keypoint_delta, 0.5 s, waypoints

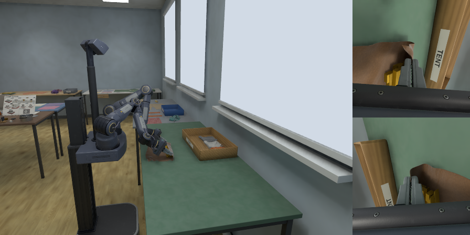R -41 639 1436, 80 57 16, -56 82 -11, 2. L -93 635 1669, 80 57 17, 56 -82 11, 2. Base. Camera 688, 0 25 97, 100 0 0

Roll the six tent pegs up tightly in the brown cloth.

R488506498503494501510488502 L487508497503496501509489502 B500500500
